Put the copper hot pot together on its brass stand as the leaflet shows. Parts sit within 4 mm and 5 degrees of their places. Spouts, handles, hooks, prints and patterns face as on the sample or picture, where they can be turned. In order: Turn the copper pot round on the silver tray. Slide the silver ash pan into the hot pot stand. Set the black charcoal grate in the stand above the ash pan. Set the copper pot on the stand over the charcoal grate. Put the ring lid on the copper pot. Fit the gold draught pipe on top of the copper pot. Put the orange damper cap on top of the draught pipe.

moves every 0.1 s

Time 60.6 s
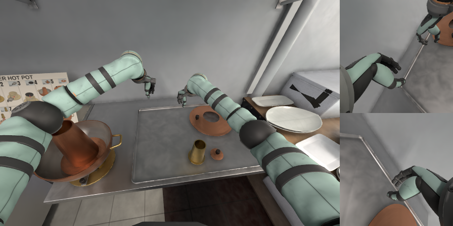C543 R518609387500600500463500593024t513521605i520558605m505558605e566572303 L476584376500600500478500403023t513478604i520442605m505442605e418555302 E500537

B507439465
B507441466
B506445468
B505452472
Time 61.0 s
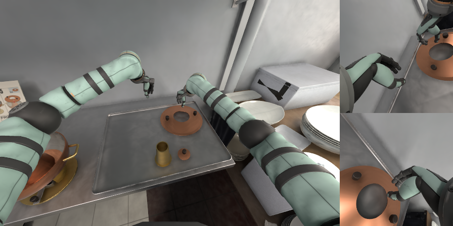C543 R517609387500600500462500593024t513521605i520558605m505558605e564572303 L474584375500600500478500403023t513478604i520442605m505442605e416555302 E500537

B505461478
B504473484
B502486492
hold
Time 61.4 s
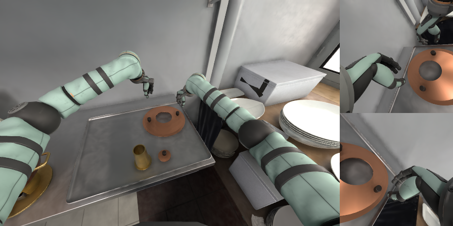C543 R515609387499600500462500593024t513521605i520558605m505558605e561572303 L473584375499600500478500403023t513478604i520442605m505442605e413555301 E500537

hold
hold
hold
hold
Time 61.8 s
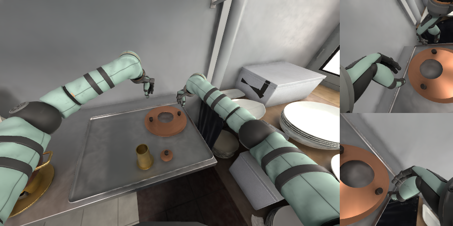C543 R517608387500600500462500593024t513521605i520558605m505558605e566572303 L475584376500600500478500403023t513478604i520442605m505442605e418555302 E500537

hold
hold
hold
hold
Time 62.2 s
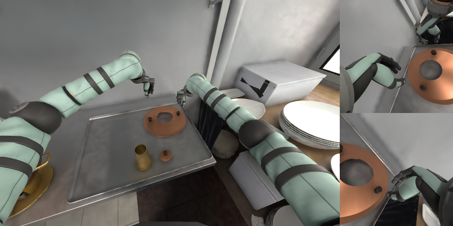C543 R517609387500600500462500593024t513521605i520558605m505558605e564572303 L474584376500600500478500403023t513478604i520442605m505442605e416555302 E500537

L499500498t500502501i500499500m500499500
R499497500t500494500i500506500m500505500 L499508498t500507501i500494500m500494500
R497497501 L498519498
R496501500m500505500 L496533499t500505500
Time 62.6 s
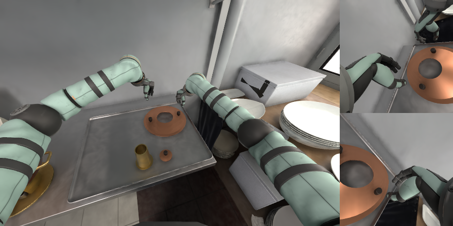C543 R516608388500600500462500593031t513518605i520561605m505561605e563571304 L474588376500600500478500403032t513483605i520438606m505438605e415557302 E500537

R496506499 L495543499
R495510497 L495547497
R496513496500499500500t500499500 L497546495
R498512495 L499537495500499500500
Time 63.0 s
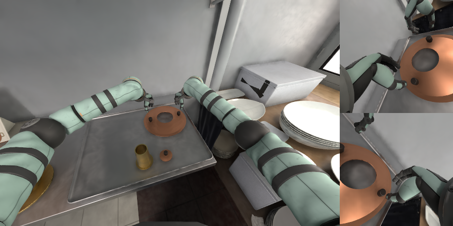C543 R514613388500600499462501592035t513516605i520563605m505564605e561573303 L472609375500600500478500403036t513485605i520436606m505437605e414569299 E500537

R499509496 L500525496
R500504497 L501511497
R501500497 L500502498
hold
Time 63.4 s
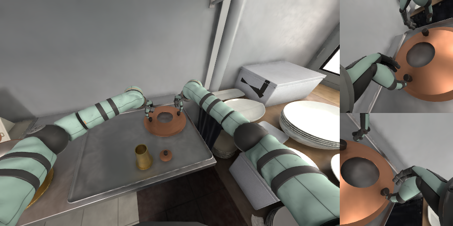C543 R514616387500600500462500592036t512515605i520563605m505564605e561575302 L472616374500600500478500402036t513485605i520436606m505437605e414572298 E500537

L500498499
R500500498 L501499499
R501506498501500500500 L501506499
R501513499 L501514499
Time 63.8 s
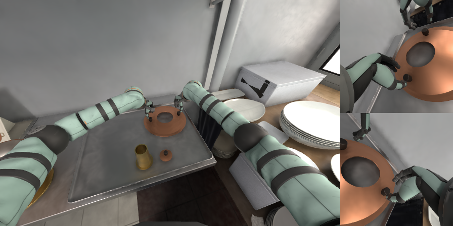C543 R514618387500600500462500592036t512515605i520563605m505564605e561576302 L472618374500600500478500402036t513485605i520436606m505437605e415573298 E500537

R501516499 L501516499
R500515498 L501515499
R501512498 L501511499
R501509498 L500508498
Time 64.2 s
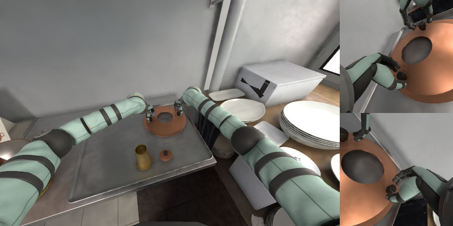C543 R514625387500600500462500592036t512515605i520564605m505564605e560578301 L472625374500600500478500402036t513485605i520436606m505437605e416577297 E500537

L500504498
R500499497
hold
hold
